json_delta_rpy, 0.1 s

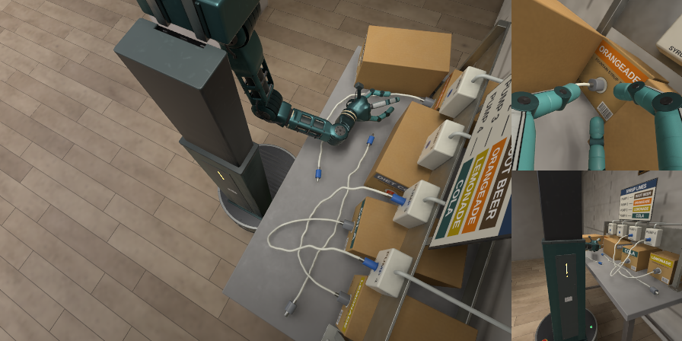R 351 -410 106, 71 -71 -4, -70 -71 6, 45, tips 0 -31 152, 27 15 152, -26 15 152. Base. Camera -337 -364 1028, 23 26 -94, 50 -86 -11

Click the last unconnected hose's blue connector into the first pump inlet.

{"arm": {"position": {"x": -11.3, "y": 3.1, "z": -1.4}, "rotation": {"roll": -1.6, "pitch": 3.3, "yaw": 1.9}}}
